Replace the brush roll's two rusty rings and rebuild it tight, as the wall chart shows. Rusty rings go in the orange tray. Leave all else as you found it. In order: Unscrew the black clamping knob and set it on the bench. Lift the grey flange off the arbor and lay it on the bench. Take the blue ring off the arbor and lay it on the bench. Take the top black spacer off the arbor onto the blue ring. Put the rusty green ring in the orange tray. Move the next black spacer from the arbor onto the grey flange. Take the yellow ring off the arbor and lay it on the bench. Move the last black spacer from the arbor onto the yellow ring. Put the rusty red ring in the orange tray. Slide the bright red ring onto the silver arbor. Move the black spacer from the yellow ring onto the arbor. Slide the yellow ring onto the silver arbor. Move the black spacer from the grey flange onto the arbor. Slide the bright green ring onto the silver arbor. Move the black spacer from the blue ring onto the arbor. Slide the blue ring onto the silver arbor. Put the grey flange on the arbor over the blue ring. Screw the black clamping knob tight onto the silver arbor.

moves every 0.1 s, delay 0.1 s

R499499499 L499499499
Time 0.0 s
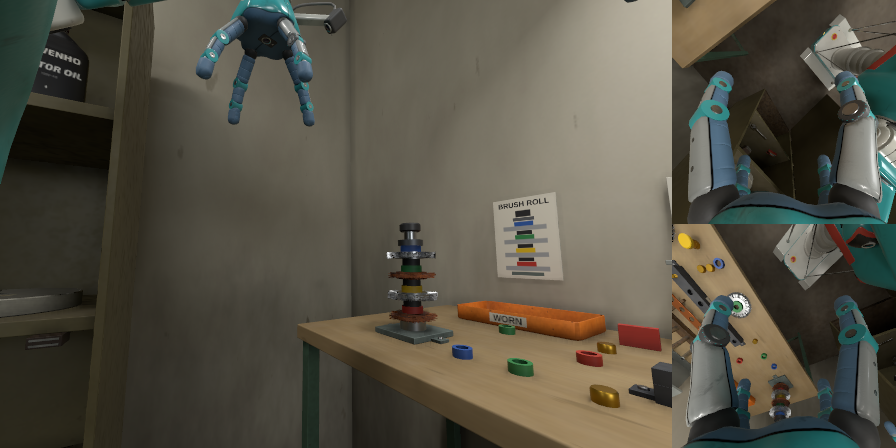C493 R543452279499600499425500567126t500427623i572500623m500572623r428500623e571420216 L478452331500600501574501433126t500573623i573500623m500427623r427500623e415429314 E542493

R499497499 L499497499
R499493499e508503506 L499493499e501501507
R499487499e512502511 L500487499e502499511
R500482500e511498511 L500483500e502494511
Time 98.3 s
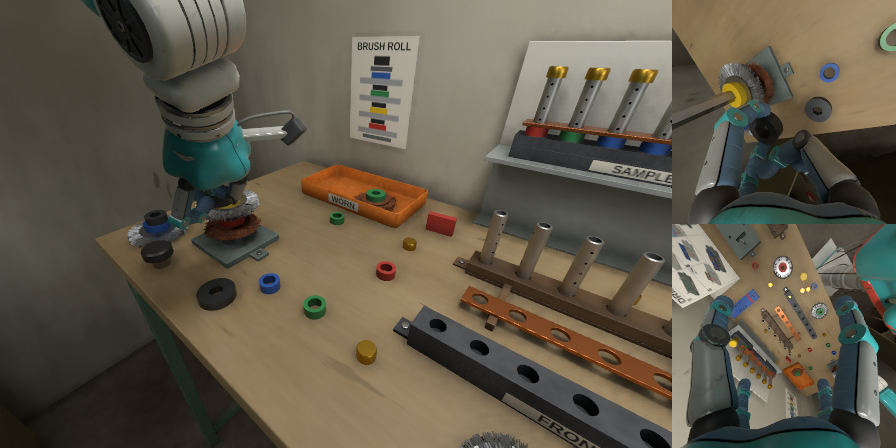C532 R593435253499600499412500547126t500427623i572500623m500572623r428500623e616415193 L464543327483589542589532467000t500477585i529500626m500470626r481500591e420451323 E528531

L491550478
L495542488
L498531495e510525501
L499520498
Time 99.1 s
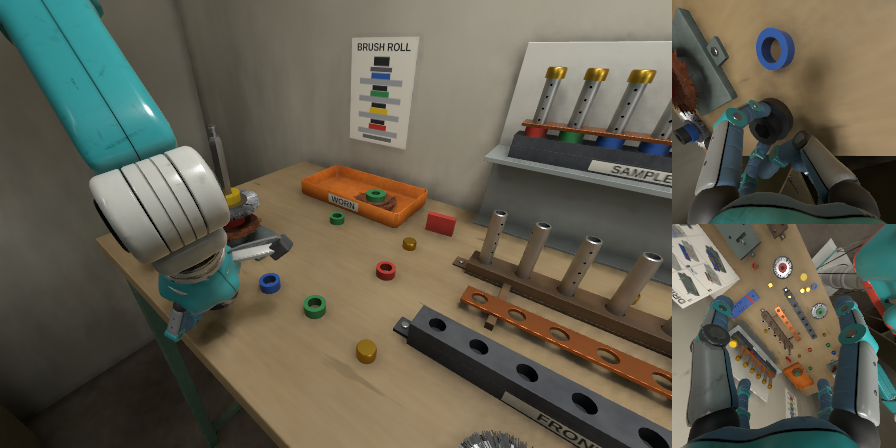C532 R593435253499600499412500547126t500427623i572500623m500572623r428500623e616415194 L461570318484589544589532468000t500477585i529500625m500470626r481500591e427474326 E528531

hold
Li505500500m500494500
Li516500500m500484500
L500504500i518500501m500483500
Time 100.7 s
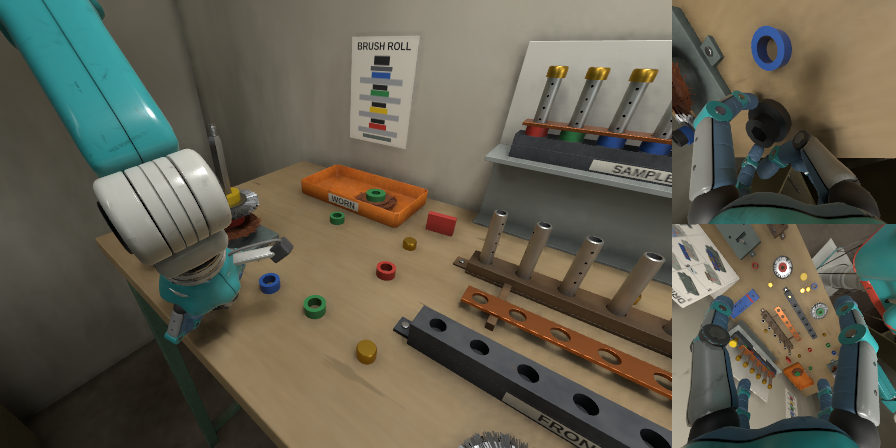C532 R593435253499600499412500547126t500427623i572500623m500572623r428500623e616415193 L461570317483589542589532468008t500477585i544500623m500455623r481500591e426473326 E528531

L498462515
L498462529
L497466541500499500500e479463492
L496473549
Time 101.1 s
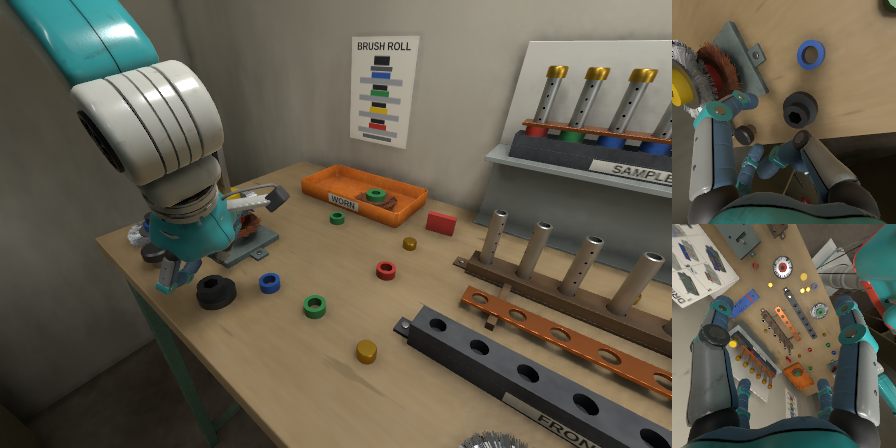C532 R593435253499600499412500547126t500427623i572500623m500572623r428500623e616415194 L460555324483589542589532467008t500477585i544500623m500455623r481500591e419460325 E528531

L496480550
L497489545
L497497535
L498506521
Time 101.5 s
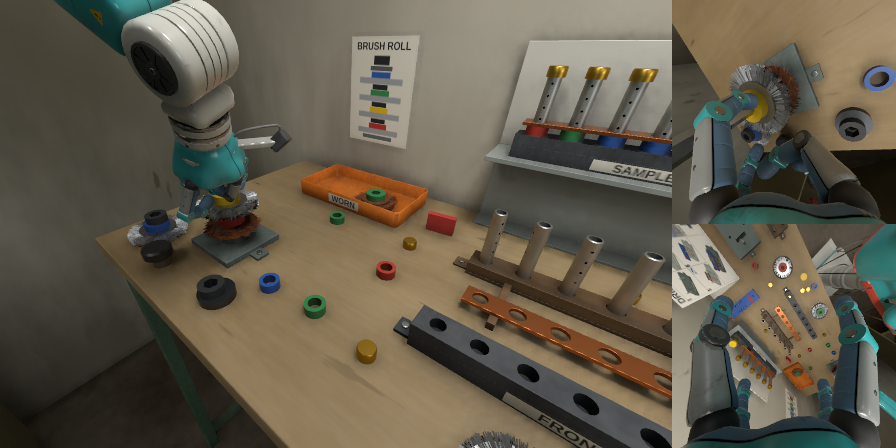C532 R593435253499600499412500547126t500427623i572500623m500572623r428500623e616415193 L458547345483589542589532468008t500477585i544500623m500455623r481500591e413452322 E528531

L499513509
L500513502
L500509499
L499504499
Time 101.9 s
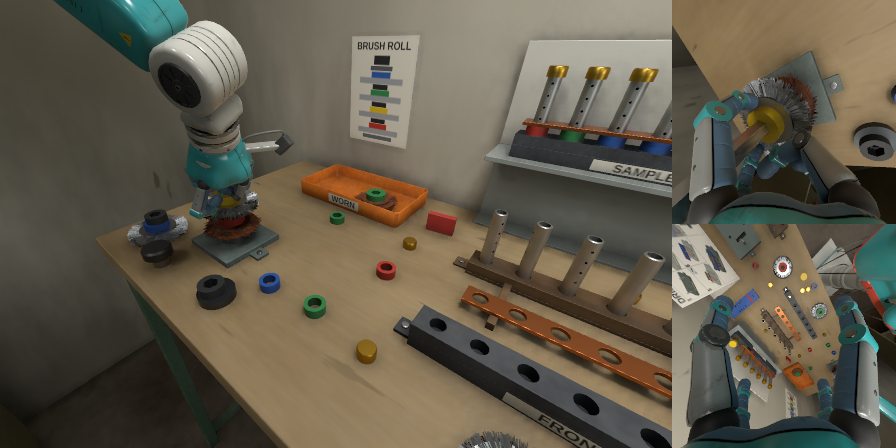C532 R593435253499600499412500547126t500427623i572500623m500572623r428500623e616415193 L458551351482589542589533468008t500477585i544500623m500455623r481500591e414455323 E528531

L499501499
hold
L500499499500500499500
hold
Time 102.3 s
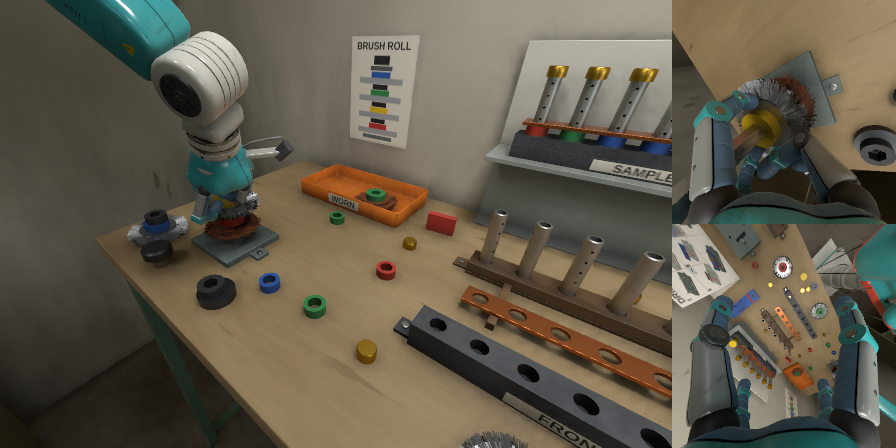C532 R593435253499600499412500547126t500427623i572500623m500572623r428500623e616415193 L458553351482589542589533468008t500477585i544500623m500455623r481500591e415456323 E528531

hold
hold
Li486500500m500515500
Li488500501m500513501
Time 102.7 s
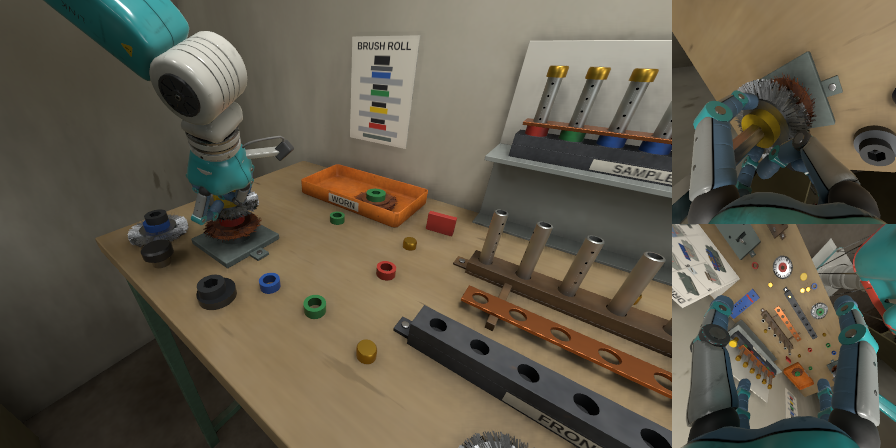C532 R593435253499600499412500547126t500427623i572500623m500572623r428500623e616415193 L458553351483589542589532468008t500477585i544500623m500455623r481500591e414456323 E528531

Li488500501m500512501
Li488500501m500512501
Li488500500m500513500
Li487500499m500514499
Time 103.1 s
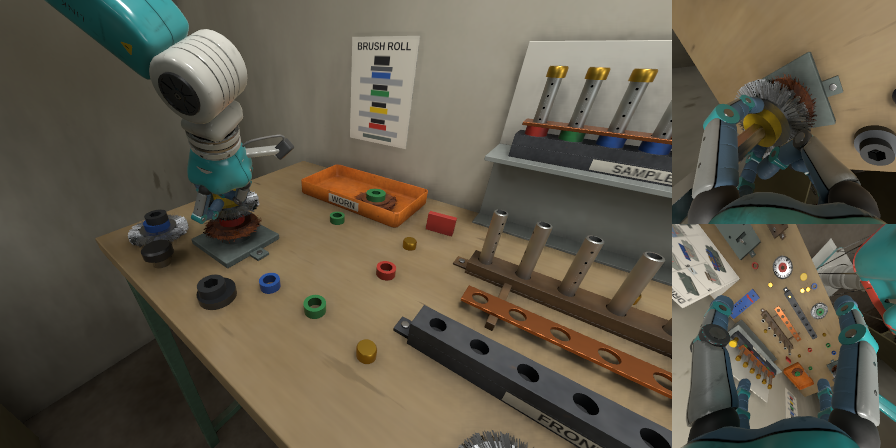C532 R593435253499600499412500547126t500427623i572500623m500572623r428500623e616415194 L458552351483589543589532468001t500477585i537500625m500462625r481500591e414455323 E528531

hold
L499502499
Li489500499m500512498
hold
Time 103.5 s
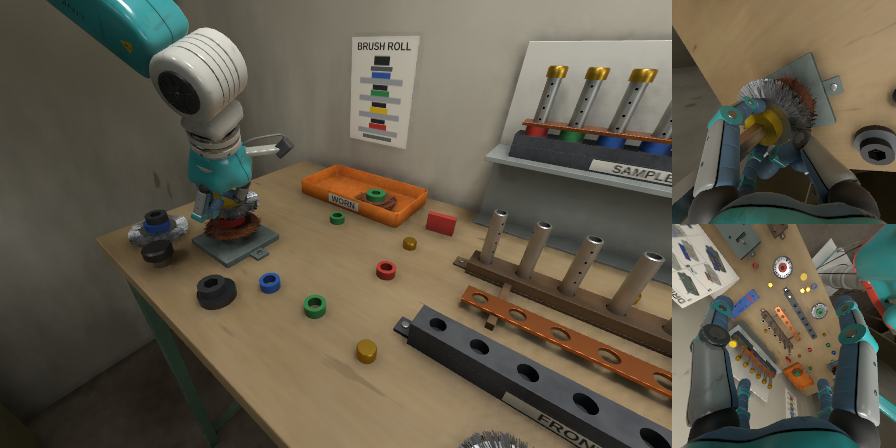C532 R593435253499600499412500547126t500427623i572500623m500572623r428500623e616415194 L458552351483589543589532469000t500477585i535500626m500464626r481500591e414455323 E528531

hold
L499495499
L499485499e498488497
L500470499
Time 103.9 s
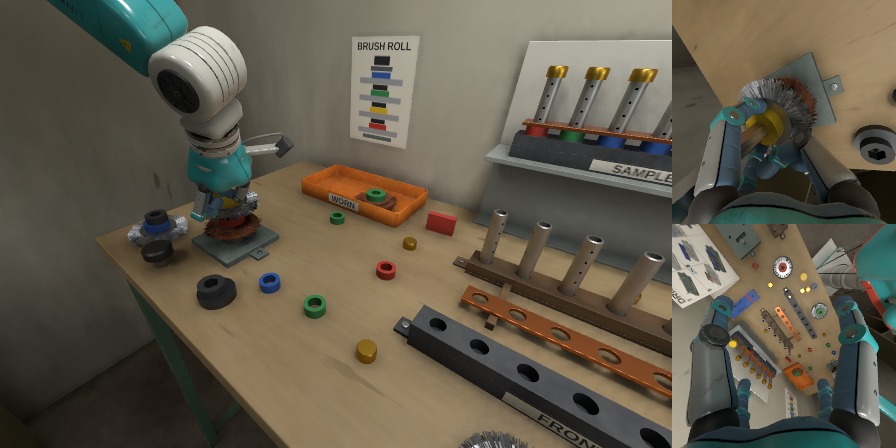C532 R593435253499600499412500547126t500427623i572500623m500572623r428500623e616415194 L458551351483589543589532468000t500477585i534500627m500466626r481500591e414455322 E528531

L500455498m500509498
L500443499
L500438499
L500441499i490500498
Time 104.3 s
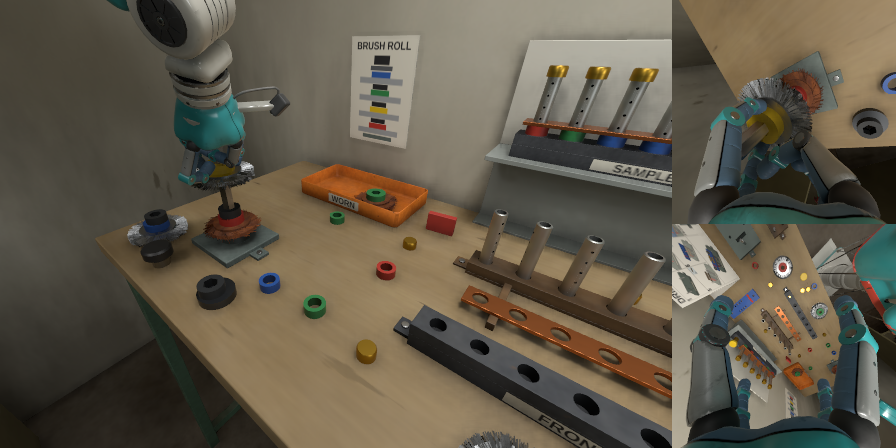C532 R593435253499600499412500547126t500427623i572500623m500572623r428500623e616415193 L458534351483589542589532468000t500477585i534500627m500467626r481500591e409445318 E528531

L502449499e493478487
L512465497
L525481495
L541497492
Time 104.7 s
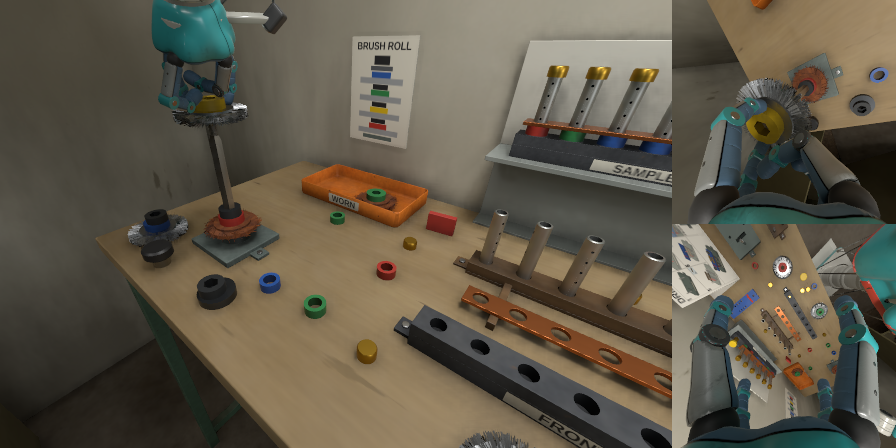C532 R593435253499600499412500547126t500427623i572500623m500572623r428500623e616415194 L460514350483589542589532468000t500477585i534500627m500467626r481500591e405435313 E528531

L552510490
L552525489500500501500e559510518
L546536490e557518515
L535547492e548527513
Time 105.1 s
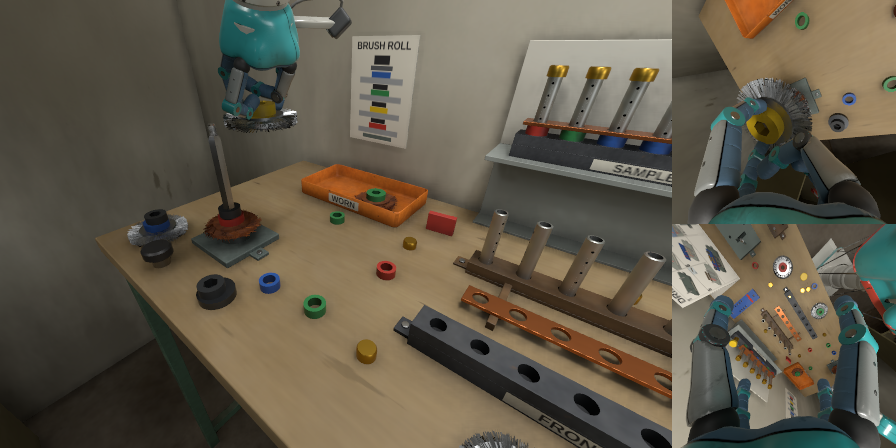C532 R593435254499600499412500547126t500427623i572500623m500572623r428500623e616415193 L479518347483589542589532468000t500477585i534500627m500467626r481500591e425437320 E528531

L525554494
L517558495501500499500
L512559496
L507558497
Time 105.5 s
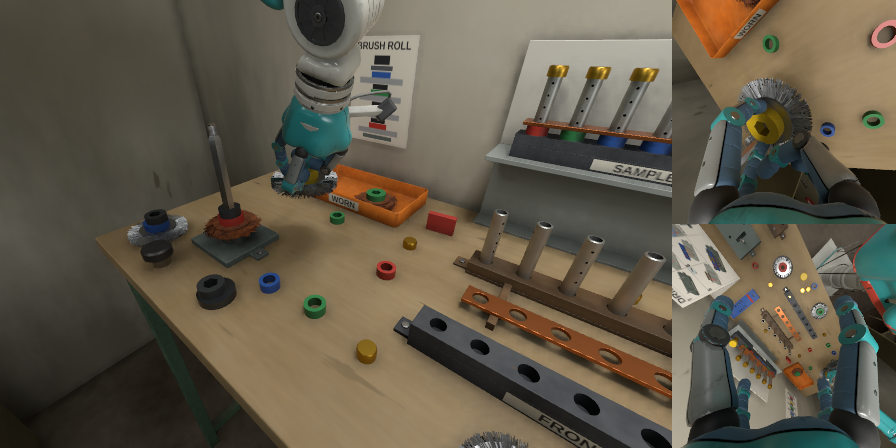C532 R593435254499600499411500547126t500427623i572500623m500572623r428500623e616415193 L492541344483589542589532468000t500477585i534500627m500467626r481500591e443451324 E528531

L503553498
L501542499e513531499
L500529499e511520498
L500517499e505515499
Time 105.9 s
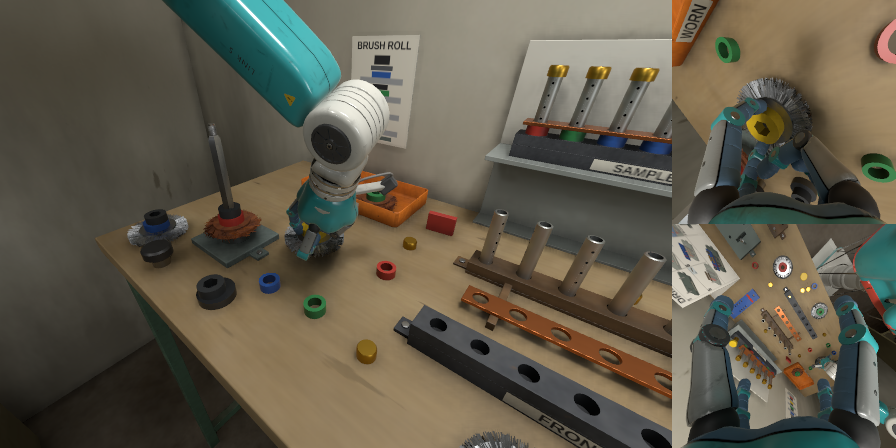C532 R593435254499600499412500547126t500427623i572500623m500572623r428500623e616415193 L494564344483589542589532468000t500477585i534500627m500467626r481500591e451467325 E528531

L500510499e503509499
Le502504499
L499504499
hold
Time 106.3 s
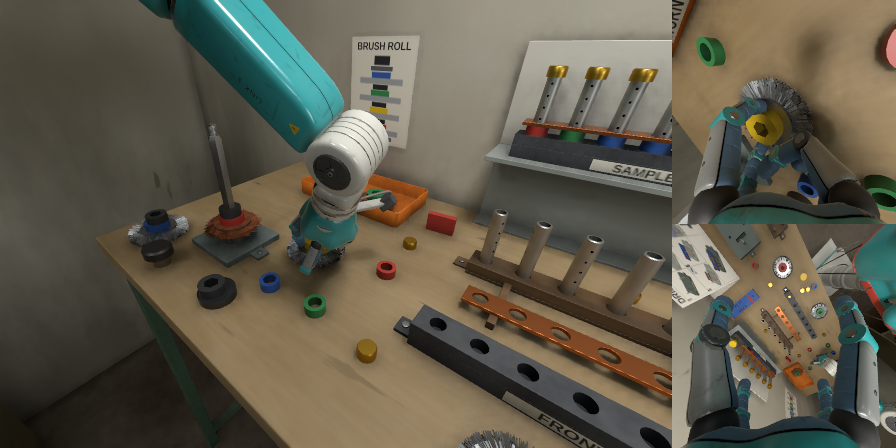C532 R593436253499600499411500547126t500427623i572500623m500572623r428500623e616415194 L494570344483589543589532469000t500477585i534500627m500466626r481500591e453472325 E528531

hold
Li509500500m500491500
Li517500499m500483500
Li518500499m500482500
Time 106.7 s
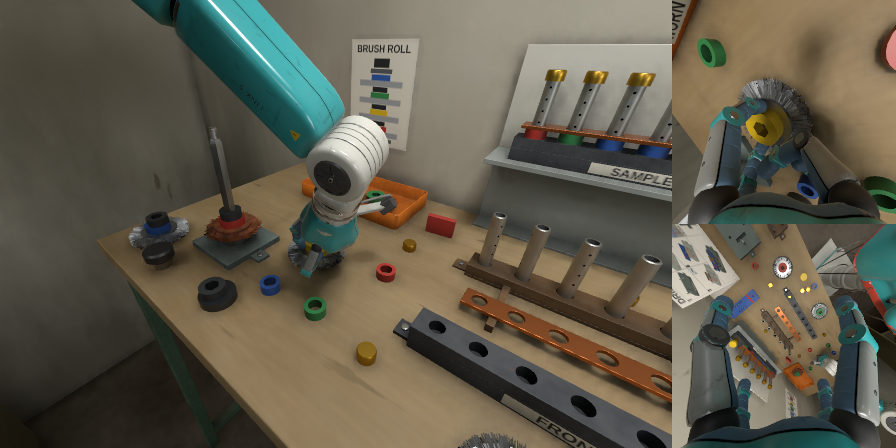C532 R593436253499600499412500547126t500427623i572500623m500572623r428500623e617415193 L495570344483588544589533469000t500477585i535500626m500466626r481500591e453472325 E528531

Li519500498m500481498
Li504500500m500494499
Li495500499m500504499
Lm500508499
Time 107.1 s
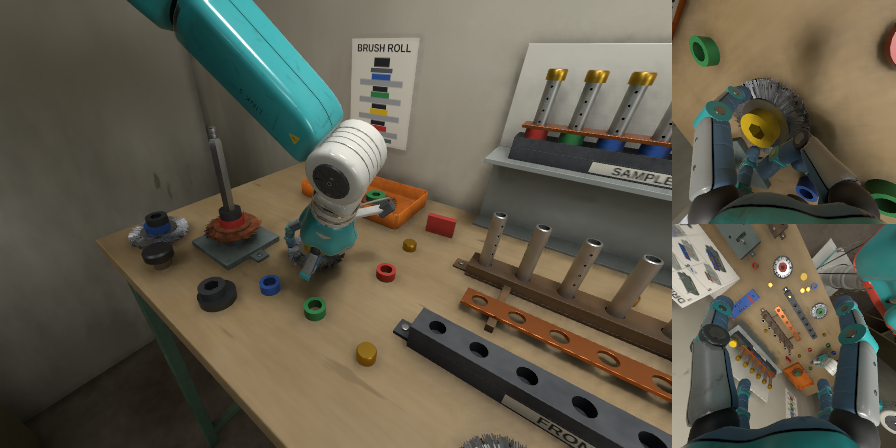C532 R593436253499600499412500547126t500427623i572500623m500572623r428500623e617415193 L494572344483589542589532468018t500477585i555500625m500446625r481500591e453473325 E528531

Li494500498m500508499
Li496500498m500505499
Lm500502499
Lm500501499
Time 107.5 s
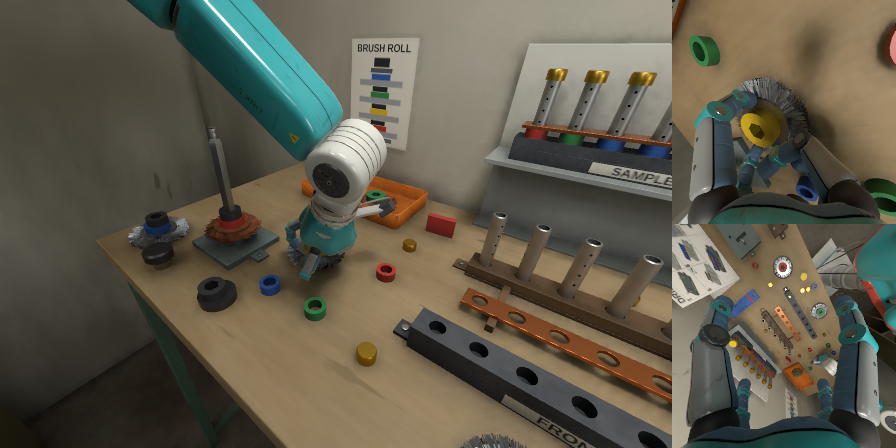C532 R593436253499600499412500547126t500427623i572500623m500572623r428500623e616415193 L494572344483589542589532468009t500477585i546500624m500454624r481500591e452473325 E528531

hold
L499497499
L499488499
L499475500
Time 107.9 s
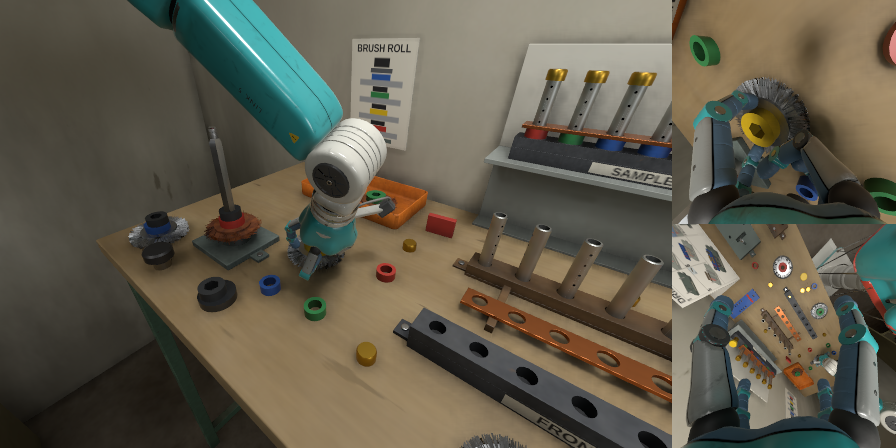C532 R593436253499600499412500547126t500427623i572500623m500572623r428500623e616415193 L494571344483589542589532468008t500477585i545500623m500456623r481500591e452473325 E528531

L495460503
L489449508
L482445513
L476445516
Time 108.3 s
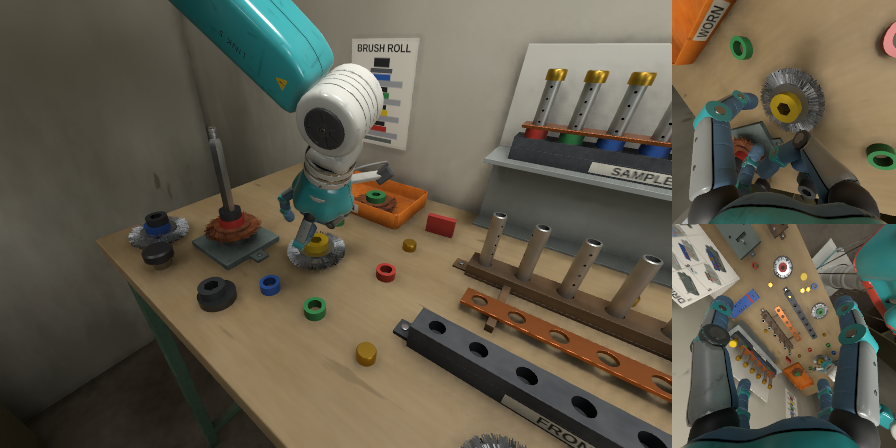C532 R593436253499600499412500547126t500427623i572500623m500572623r428500623e616415193 L492556346483589542589532468008t500477585i545500623m500455623r481500591e446461326 E528531

L472445517e463462494
L469445516e461463490
L467445511e458466486
L466447505
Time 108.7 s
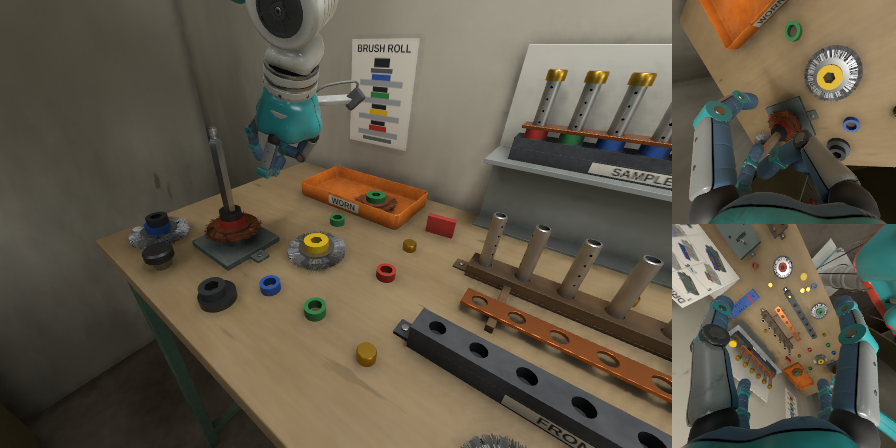C532 R593436253499600499411500547126t500427623i572500623m500572623r428500623e617415193 L480533353483589542589532468008t500477585i545500623m500455623r481500591e430445323 E528531

L468452500
L471461496
L474482494
L478505494
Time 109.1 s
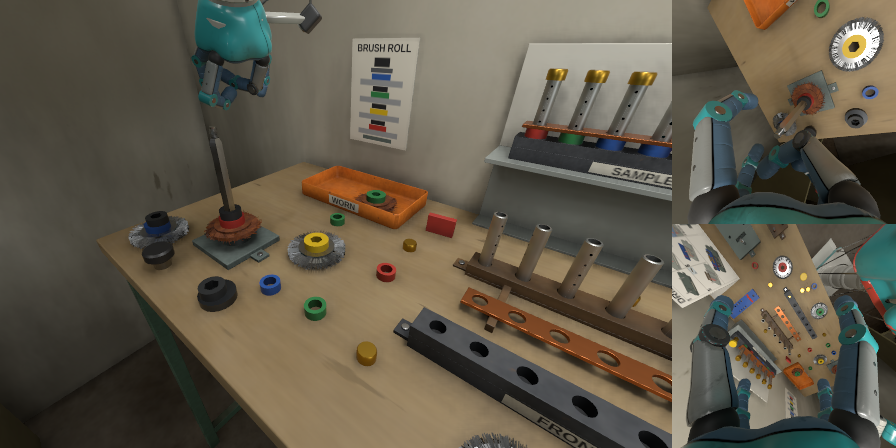C532 R593436253499600499412500547126t500427623i572500623m500572623r428500623e617415193 L467513353483589542589532468008t500477585i545500623m500455623r481500591e413435316 E528531

L483530496
L487548498e502519509
L491558498e511525514
L495560498e516530516
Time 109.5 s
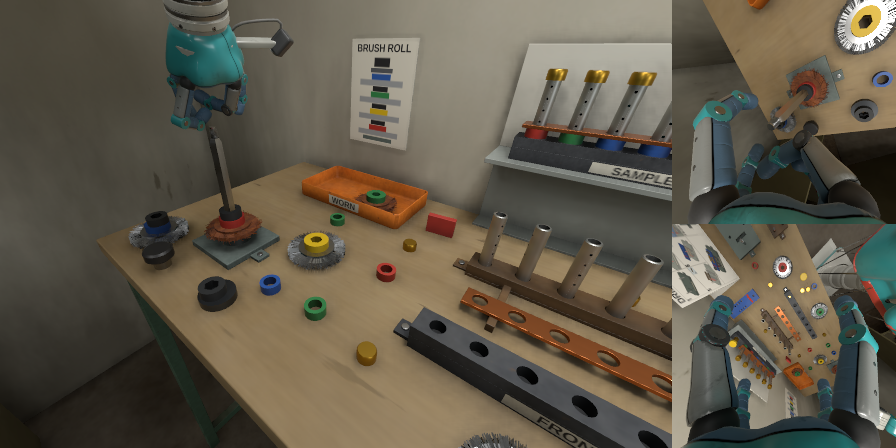C532 R593436253499600499412500547126t500427623i572500623m500572623r428500623e617415193 L459524352483589542589532468008t500477585i545500623m500455623r481500591e408439316 E528531

L497559498e516531515
L498555498
L499543499
L499530499
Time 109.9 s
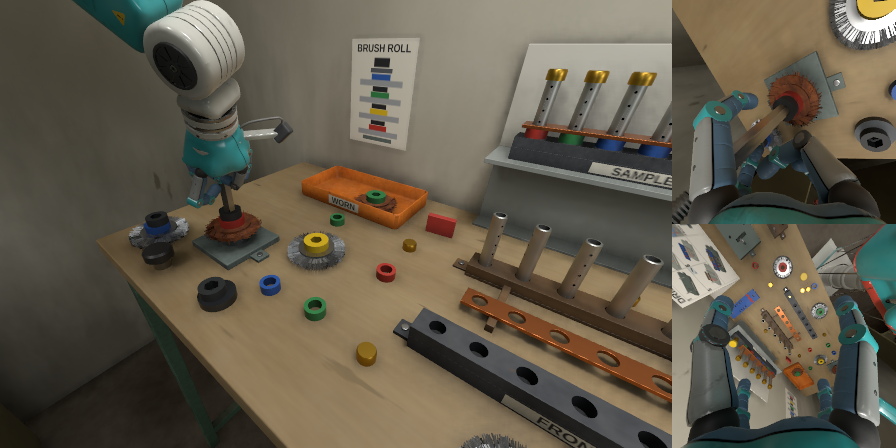C532 R593436253499600499412500547126t500427623i572500623m500572623r428500623e617415193 L458549351483589542589533468008t500477585i545500623m500455623r481500591e415452322 E528531

L500518499
L500511499
L500504500
hold
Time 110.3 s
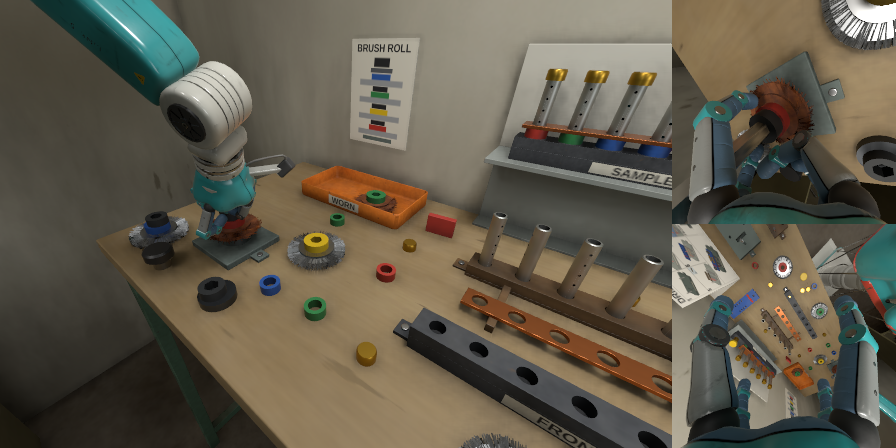C532 R593436253499600499412500547126t500427623i572500623m500572623r428500623e617415193 L458559351483589542589532468008t500477585i545500623m500455623r481500591e417459324 E528531

hold
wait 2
L500499499
hold
hold
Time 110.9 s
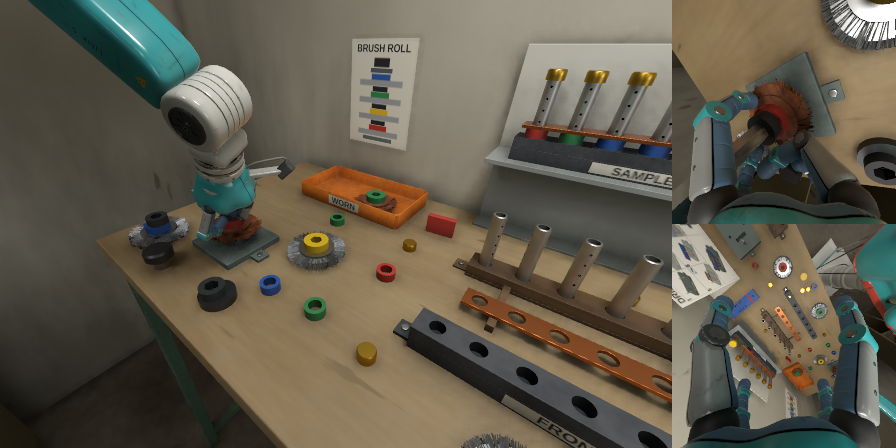C532 R593436253499600499412500547126t500427623i572500623m500572623r428500623e617415193 L458560351483589542589532468008t500477585i545500623m500455623r481500591e417460324 E528531

hold
Li486500501m500514500
Li488500501m500512501
Li488500501m500512501
Li487500500m500512500
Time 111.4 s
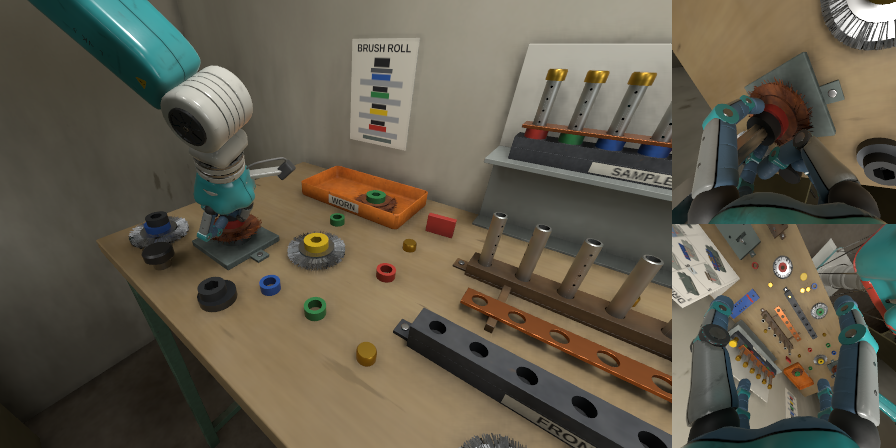C532 R593436253499600499412500547126t500427623i572500623m500572623r428500623e617415193 L458560351483589542589532468000t500477585i535500624m500465624r481500591e418460324 E528531

Li487500499m500513499
Li486500498m500513499
Li485500497m500514498
Lm500515497
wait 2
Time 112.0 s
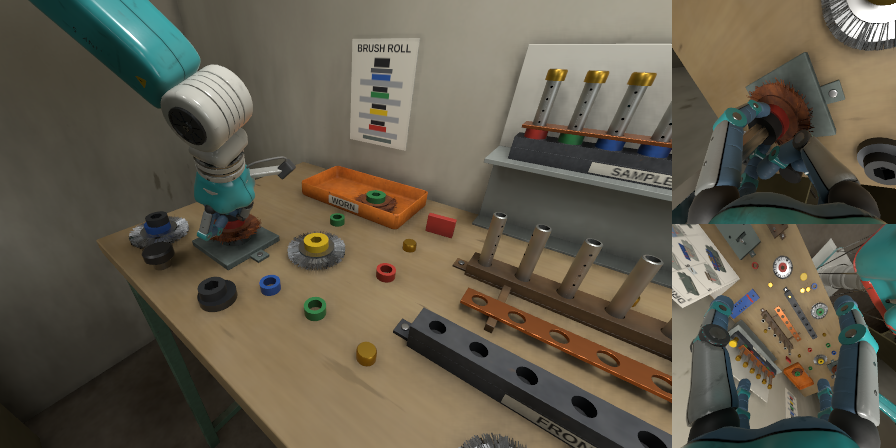C532 R593436253499600499412500547126t500427623i572500623m500572623r428500623e617415193 L458559351483589543589533468000t500477585i529500626m500470626r481500591e418460324 E528531

L499493499
L499484499
L500471499
L500460499e491473493
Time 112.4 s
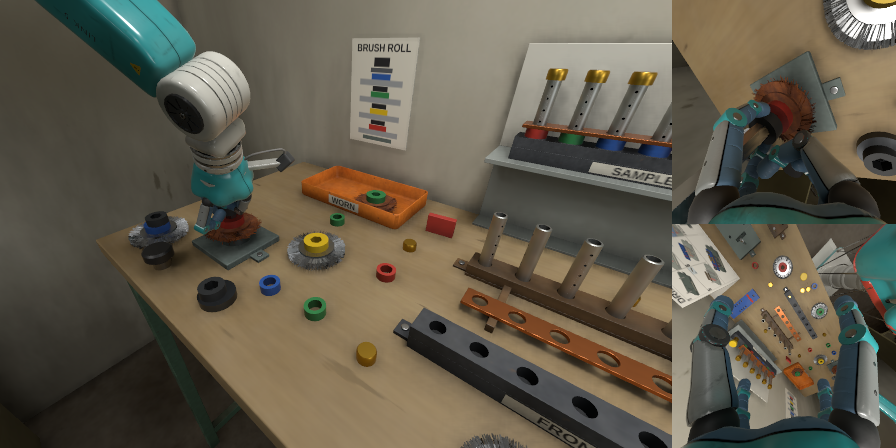C532 R593436254499600499412500547126t500427623i572500623m500572623r428500623e617415193 L457555351483589542589532468000t500477585i530500626m500471626r481500591e416458323 E528531

L500448499
L500441499
L500439499
L500442499
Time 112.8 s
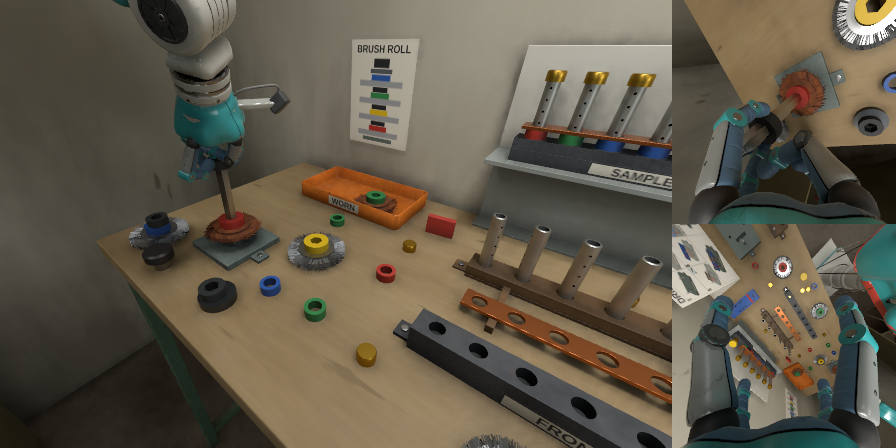C532 R593437253499600499412500547126t500427623i572500623m500572623r428500623e617415193 L458534351483589542589532468000t500477585i529500626m500471626r481500591e410445319 E528531

L503452499
L508467498e501484493
L518489497
L528510495
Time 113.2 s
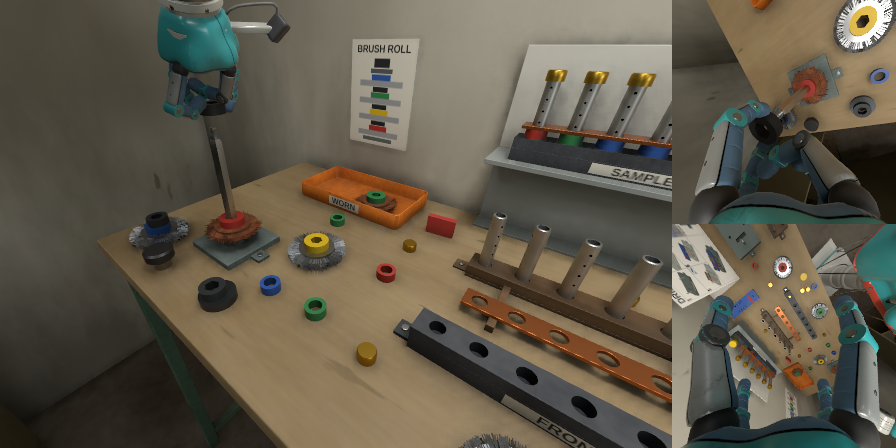C532 R593436253499600499412500547126t500427623i572500623m500572623r428500623e617415193 L460516351483589543589532468000t500477585i529500626m500471626r481500591e406436314 E528531

L535528494
L538540493
L538545492
L538546492e550529514
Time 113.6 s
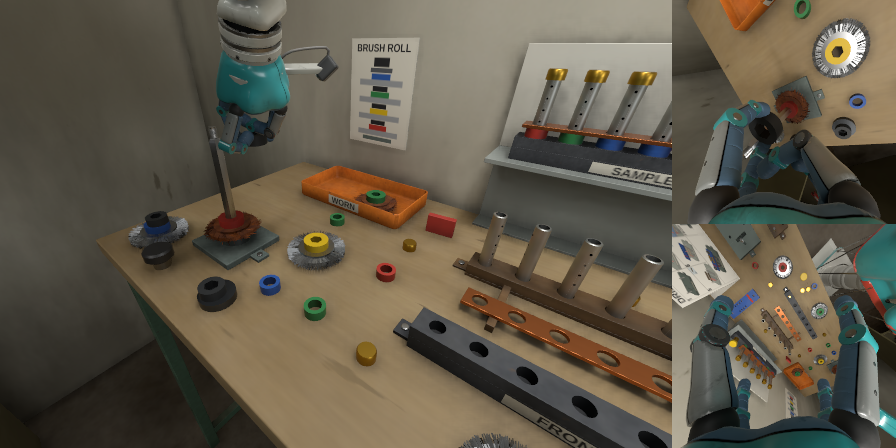C532 R593436253499600499412500547126t500427623i572500623m500572623r428500623e616415193 L475529348483589542589532468000t500477585i529500626m500471626r481500591e422441321 E528531

L537548493
L533549493
L526549494
L519546495
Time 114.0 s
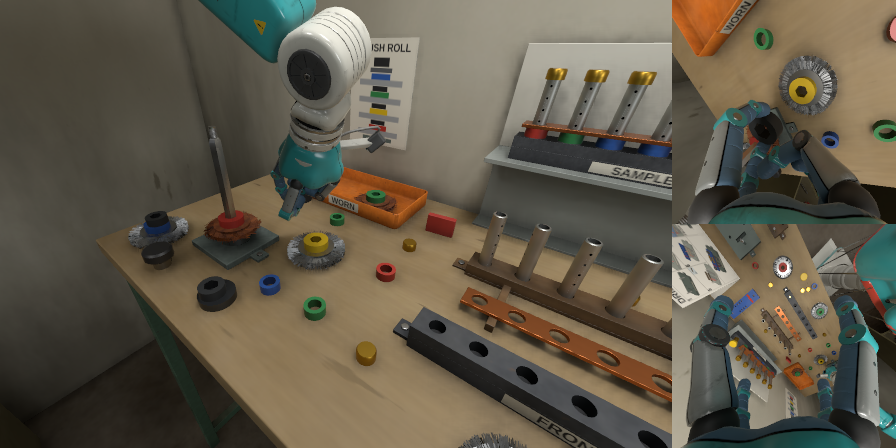C532 R593436253499600499412500547126t500427623i572500623m500572623r428500623e616415193 L490551346482589542589532469000t500477585i529500626m500471626r481500591e442455325 E528531

L511536497
L504525498
L500516499
L499510499
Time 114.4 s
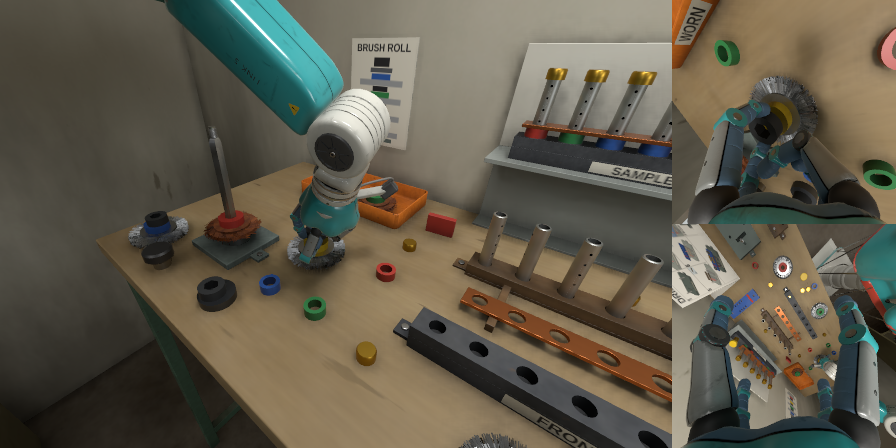C532 R593436253499600499412500547126t500427623i572500623m500572623r428500623e616415193 L495565345483589542589532468000t500477585i529500626m500471626r481500591e451468325 E528531

L499504500
hold
L499502500
hold
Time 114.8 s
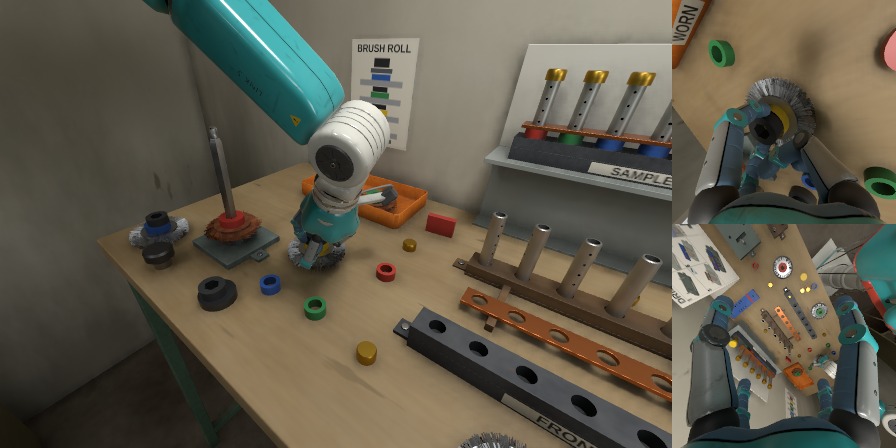C532 R593436253499600499412500547126t500427623i572500623m500572623r428500623e616415194 L495567345482589543589533469000t500477585i529500626m500470626r481500591e452470325 E528531

Li507500500m500495500
Li516500500m500484500
Li517500501m500483500
Li517500500m500481500
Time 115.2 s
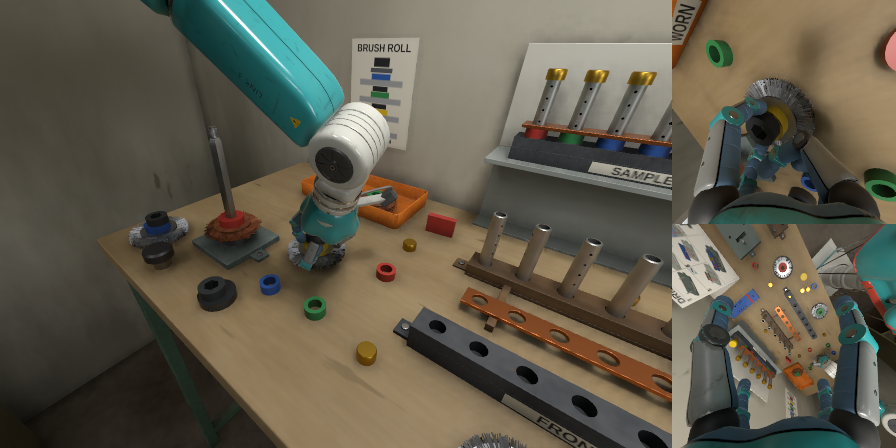C532 R593436253499600499412500547126t500427623i572500623m500572623r428500623e616415193 L495568345483589542589532468001t500477585i537500626m500462626r481500591e452470325 E528531

Li507500498m500491498
Li500500498m500499498
Li497500498m500503498
Li498500498m500504498
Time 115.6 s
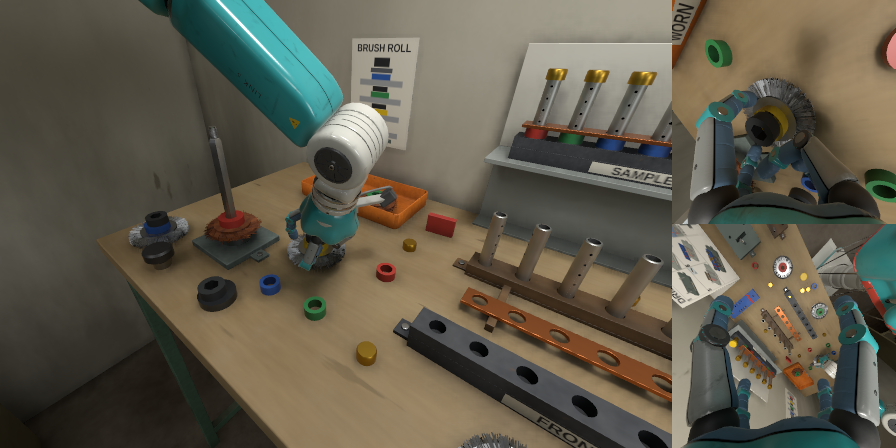C532 R593436253499600499412500547126t500427623i572500623m500572623r428500623e616415193 L494568345483589542589532468011t500477585i546500625m500452625r481500591e451471325 E528531

hold
hold
L500488499
L499475499e497481501
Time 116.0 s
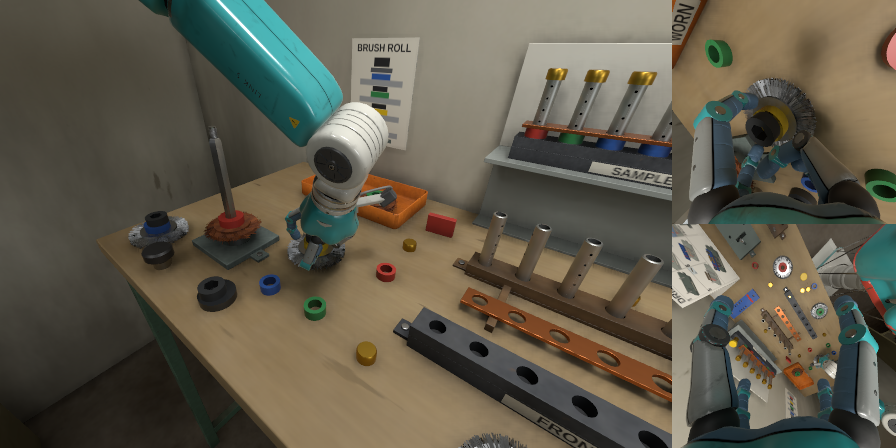C532 R593436253499600499412500547126t500427623i572500623m500572623r428500623e616415193 L494567345483589542589532468008t500477585i545500623m500455623r481500591e451471325 E528531

L496460500e490469501
L492451500e484462500
L486445501
L481442503
